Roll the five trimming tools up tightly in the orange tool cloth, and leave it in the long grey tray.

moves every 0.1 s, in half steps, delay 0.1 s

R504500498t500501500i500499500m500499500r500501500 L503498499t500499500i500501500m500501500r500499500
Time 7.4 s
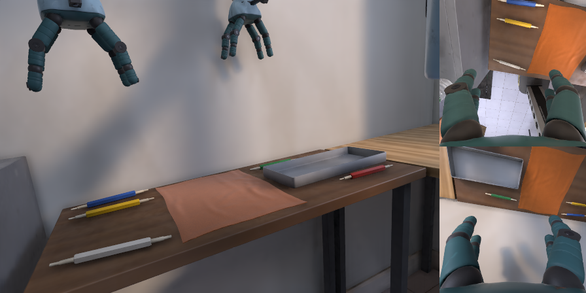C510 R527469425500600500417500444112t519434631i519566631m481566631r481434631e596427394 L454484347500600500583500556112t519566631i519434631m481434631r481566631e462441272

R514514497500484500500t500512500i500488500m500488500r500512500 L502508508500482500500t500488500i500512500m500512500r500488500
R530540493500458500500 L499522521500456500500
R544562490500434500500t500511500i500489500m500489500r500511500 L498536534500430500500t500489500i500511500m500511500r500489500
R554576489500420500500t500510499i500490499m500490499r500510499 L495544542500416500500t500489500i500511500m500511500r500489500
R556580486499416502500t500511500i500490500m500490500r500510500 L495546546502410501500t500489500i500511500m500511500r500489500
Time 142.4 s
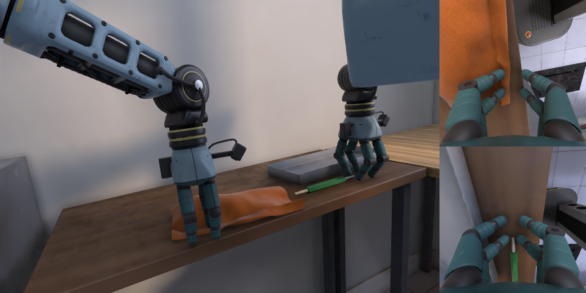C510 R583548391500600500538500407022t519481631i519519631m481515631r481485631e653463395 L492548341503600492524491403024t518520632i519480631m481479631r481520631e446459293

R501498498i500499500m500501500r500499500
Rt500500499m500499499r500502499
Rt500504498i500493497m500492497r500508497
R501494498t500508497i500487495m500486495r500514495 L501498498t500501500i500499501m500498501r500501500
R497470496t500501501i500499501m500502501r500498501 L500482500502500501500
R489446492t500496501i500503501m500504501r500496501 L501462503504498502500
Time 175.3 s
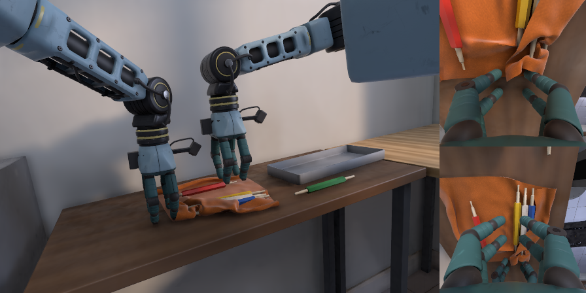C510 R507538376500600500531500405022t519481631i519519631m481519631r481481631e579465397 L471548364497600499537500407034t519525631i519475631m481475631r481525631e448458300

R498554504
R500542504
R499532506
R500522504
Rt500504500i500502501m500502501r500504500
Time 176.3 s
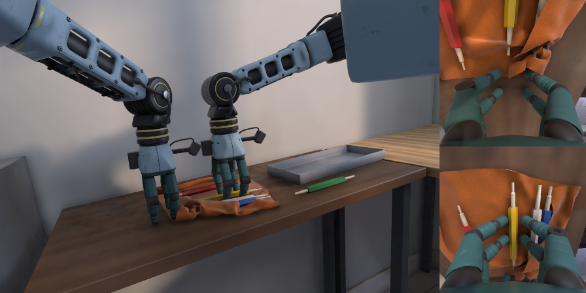C510 R506548378500600500529500404018t519486631i519520631m481520631r481486631e577471395 L471548364497600499537500407034t519525631i519475631m481475631r481525631e448458300

Rt500505500r500504500
Rt500505500r500504500
Rt500505500r500504500
Rt500501500r500504500
Rt500501499i500497499m500498499r500501499 Lt499500500
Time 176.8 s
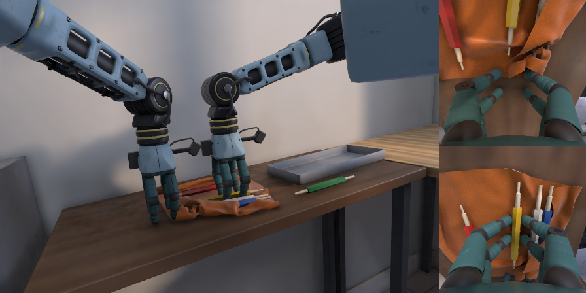C510 R506548378500600500529500404013t519492631i519521631m481520631r481491631e577471395 L471548364497600499537500407034t519525631i519475631m481475631r481525631e448458300

Rt500505498i500491498m500492498r500506498
Rt500508496i500487496m500487496r500510495
R503500499t500509496i500485495m500485495r500512494
Lt500501500
hold
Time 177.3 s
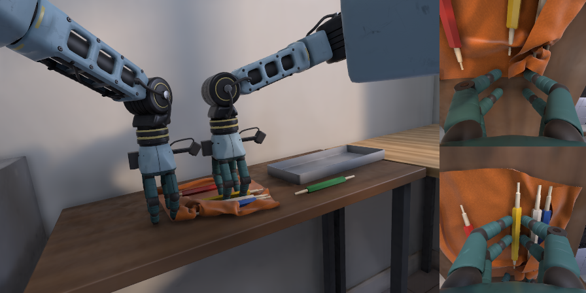C510 R506548378500600500529500404010t519493631i519519631m481518631r481492630e577471395 L471548364497600499537500407034t518525631i519475631m481475631r481525631e448458300

R504500500 Lt501501500
R511498501
R520496504
R530494507 Lt500500501
R537492511 Lt500500501
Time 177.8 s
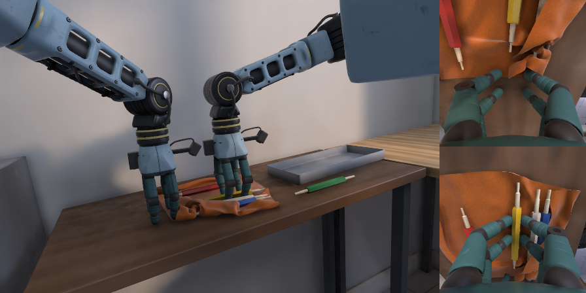C510 R507548378500600500529500404010t519493631i519519631m481518631r481492630e578471396 L471548364497600499537500407034t519525631i519475631m481475631r481525631e448458300

R541488513 Li500499501
R540482515
R531468515
R519456515
R510462510
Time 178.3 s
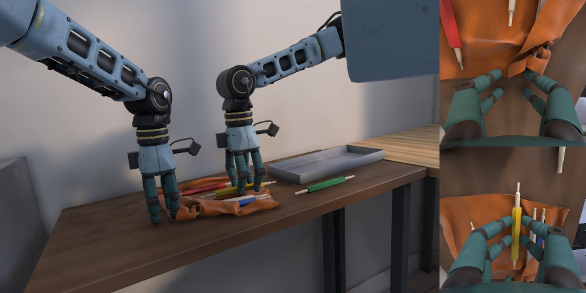C510 R514545381500600500529500404010t519493631i519519631m481518631r481492630e585469400 L471548364497600499537500407034t518525631i519475631m481475631r481525631e448458300

R505476507
R504490502
hold
hold
hold
R460498506500494500500
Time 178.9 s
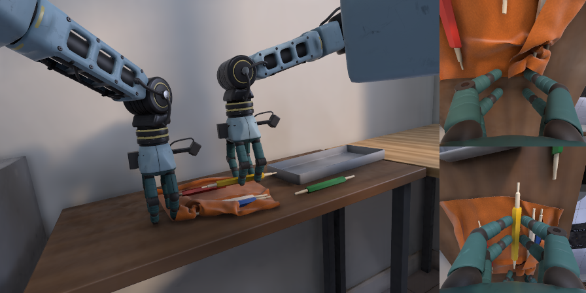C510 R515541382500600500529500404010t519493631i519519631m481518631r481492630e586466401 L471548364497600499537500407034t518525631i519475631m481475631r481525631e448458300

R422498514500490500500
R396506518500486500500
R399520518502486501500
R428534515501490503500
R457544515
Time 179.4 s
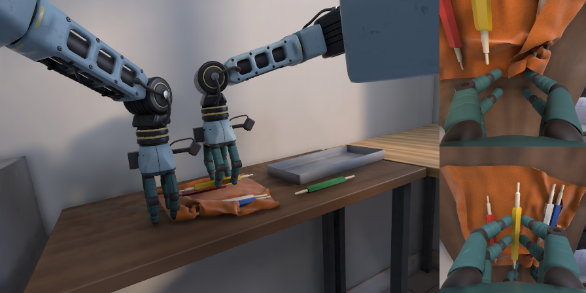C510 R502542384501600499535499406010t519493631i519519631m481518631r481492630e575468394 L471548364497600499537500407034t519525631i519475631m481475631r481525631e448458300

R479538518
R488524521t500506498i500490497m500490497r500509497
R493510517t500502499i500496499m500497499r500503499
Rt500499500i500501500m500501500r500499500
Rt500497500i500503500m500503500r500497500
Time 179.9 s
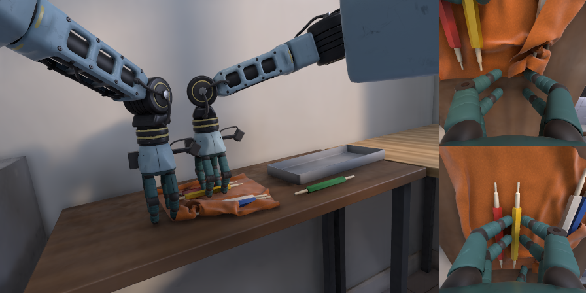C510 R496548388500600500537500407011t519493631i519520631m481519631r481491631e569472389 L471548364497600499537500407034t519525631i519475631m481475631r481525631e448458300

R502500501t500496500i500505500m500504500r500496500 Lt501501500i500500499
hold
Rt500493500i500501500m500501500r500495500
Ri500496500m500497500r500495500 Lt500501500
Ri500493500m500495500 Li500500501
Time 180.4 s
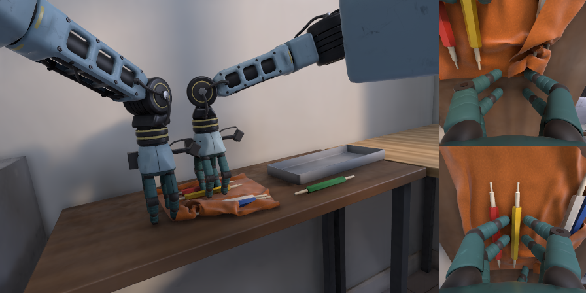C510 R495548388500600500537500407022t519486631i519524631m481522631r481486631e569472389 L471548364498600499537500407034t519525631i519475630m481475631r481525631e448458300

Rt500498500
R503494499
R504464497
R510434490t500498500i500501500m500501500r500498500 Li500499501
R532428467500504500500
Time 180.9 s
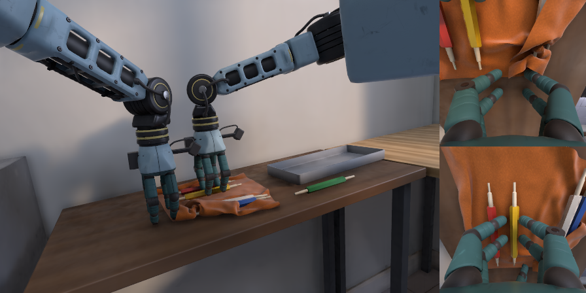C510 R495546388500600500537500407019t519483631i519518631m481518631r481483631e570472389 L471548364497600499537500407034t519525631i519475631m481475631r481525631e448458300

R557442438500508500500
R580466416500510500500 Lt499500501
R586480410498510499500r500499500
R568490430498508499500
R541496459
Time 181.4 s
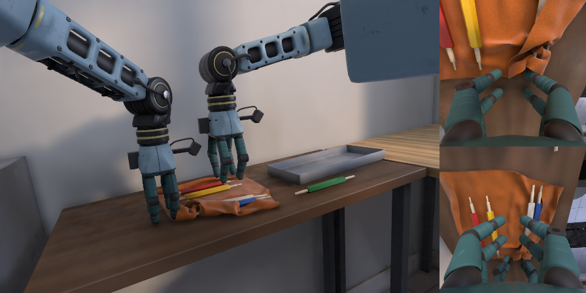C510 R507536376499600501533501405022t519481631i519519631m481519631r481481631e578465397 L471548364497600499537500407034t518525631i519475631m481475631r481525631e448458300

L501504498
Lt500501500
hold
Li500499500
R501504498
R499526497500502500500e491510495
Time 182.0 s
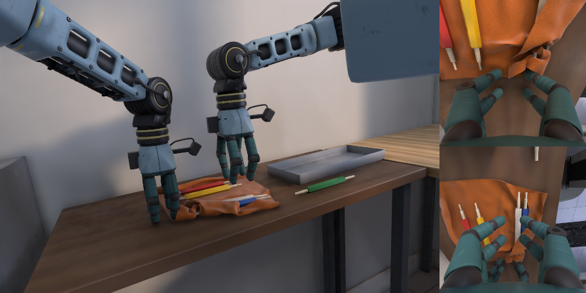C510 R510536372499600500531500405022t519481631i519519631m481519631r481481631e581465398 L471548364497600499537500407034t518525631i519475631m481475631r481525631e448458300

R497550496500504500500e489520492 Lt501501500
R496558498e487524491
R497554501
R499542502 Lt500501501
R501534503500500500500
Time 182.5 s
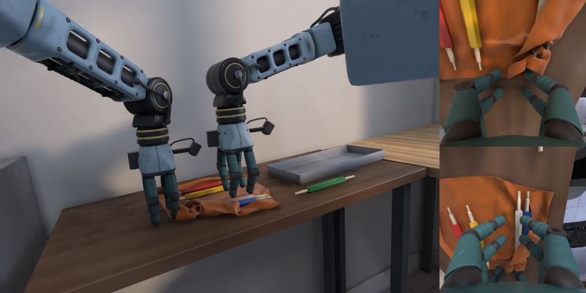C510 R509544372500600500529500404022t519481631i519519631m481519631r481481631e579468397 L471548364497600499537500407034t519525631i519475631m481475631r481525631e448459300

R501522503
Rt500505500r500504500
hold
Rr500504500
Rt500505500r500504500
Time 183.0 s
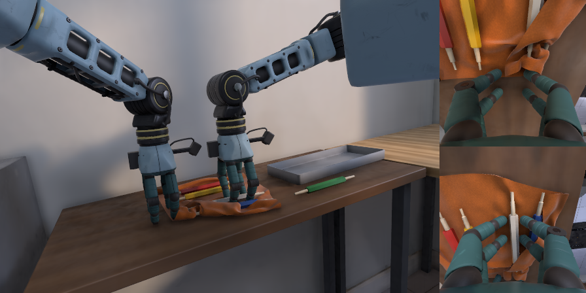C510 R509548373500600500529500404019t519485631i519519631m481519631r481483631e578470396 L471548364498600499537500407034t519525631i519475631m481475631r481525631e448459300

Rr500504500
Rt500505500r500504500
Rt500505500r500504500
Rt500505500r500504500 Lt500502500
Rt500499500r500504500
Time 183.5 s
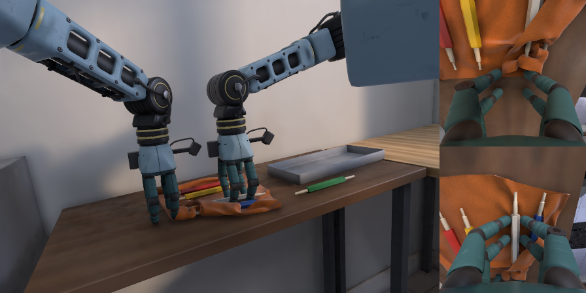C510 R509548373500600500529500404013t519490631i519519631m481519631r481488631e578470396 L471548364498600499537500407034t519525631i519475631m481475631r481525631e448459300

Rr500504500
Rr500502500
Rt500505498i500494498m500495498r500504498
Rt500509497i500490497m500490497r500509496
Rt500511496i500486495m500486495r500512494
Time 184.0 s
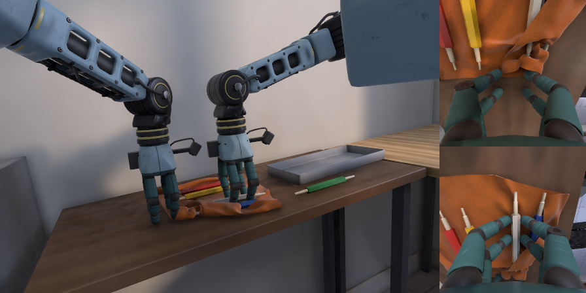C510 R509548373500600500529500404013t519490631i519519631m481520631r481491631e578470396 L471548364497600499537500407034t519525631i519475631m481475631r481525631e448459300

hold
hold
R504500500 Lt500501501
R511496501
R520492504
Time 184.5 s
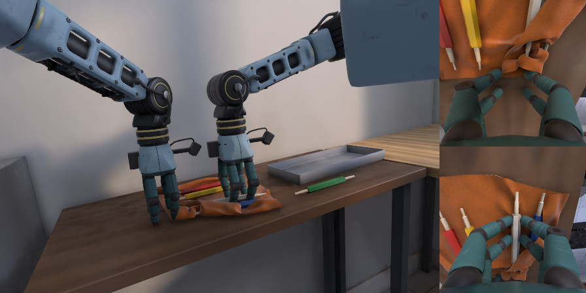C510 R509548373500600500529500404010t519493630i519519631m481518630r481492630e578470396 L471548364497600499537500407034t519525631i519475631m481475631r481525631e448459300

R529492509
R537494511
R541496513
R542496511
R542492511
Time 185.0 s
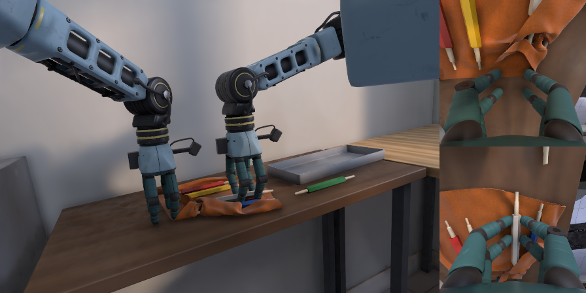C510 R514547374500600500529500404010t519493630i519519631m481518630r481492630e583469399 L471548364498600499537500407034t519525631i519475631m481475631r481525631e448459300

R538486514
R530470516
R519458520 Lt499502500i500499501
R510462515 Li500499501
R506474510 Lt498503501
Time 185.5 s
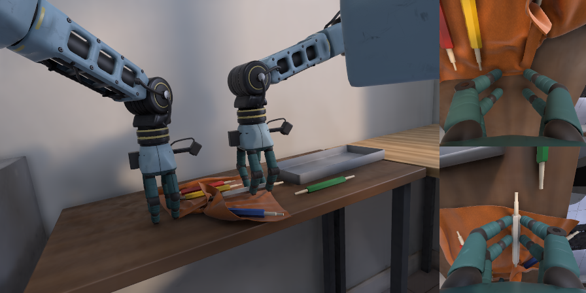C510 R520544377500600500530500404010t519493630i519518631m481519631r481492630e589466402 L471548364498600499538500407033t519524631i519475631m481475631r481525631e448459300

Lt500501500
Lt500499500
hold
hold
R501500498
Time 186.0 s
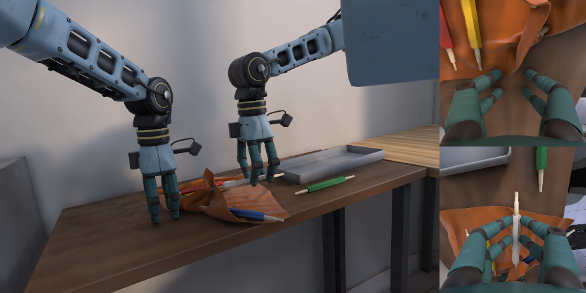C510 R521541379500600500529500404010t519493630i519518631m481519631r481493630e590465403 L471548364497600500537501407034t518526631i519475631m481475631r481525631e448459300

Lt501499500i500498501
hold
R499502497
hold
hold
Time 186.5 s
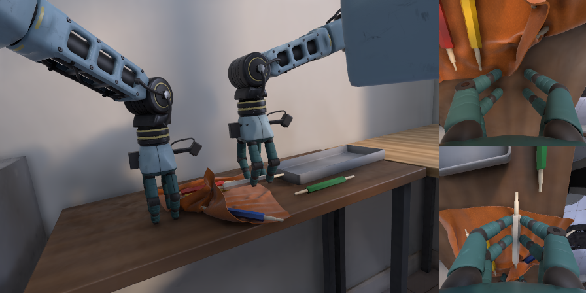C510 R521541378500600500529500404010t519493630i519518631m481519631r481493630e590465403 L471548364497600500537501407033t519525631i519475631m481475631r481525631e448459300

hold
Lt499500499
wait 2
R508498502502500496500
R515496506503500495500 Lt500500501i500497500
R520496509503500490500
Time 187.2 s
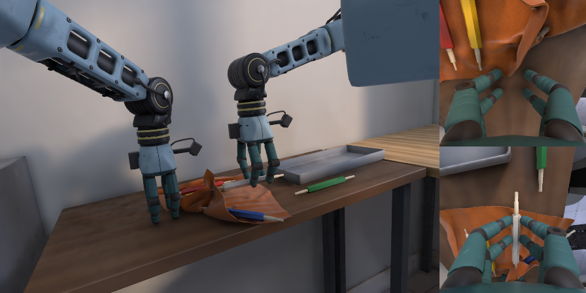C510 R521541378501600500529500404010t519493630i519518631m481519631r481493630e590465403 L471548364497600500537501407033t518525630i519475631m481475631r481525631e448459300

R524496511503500490500
R524498511504500489500
R524498511504500489500 Li500498501
R524498511504500489500
R522498510506500489500 Lt500501500
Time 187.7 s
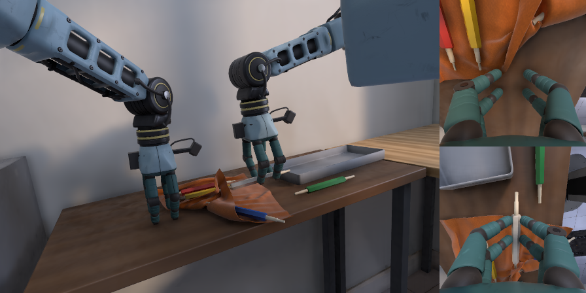C510 R525540381507600503529501404010t519493630i519518631m481518631r481493630e591464403 L471548364497600499537500407034t518525631i519475631m481475631r481525631e448459300

R518498505504500493500
hold
Lt501501500
R504498500
hold
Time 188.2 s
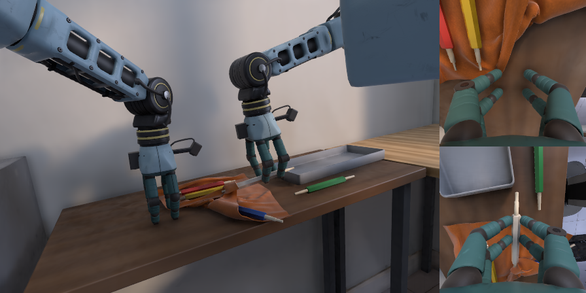C510 R528540382511599505529501404010t519493630i519519631m481518631r481492630e591463403 L471548364497600500537501407034t519525631i519475631m481475631r481525631e448459300

hold
hold
hold
Lt499500500
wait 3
Li500498502
hold
hold
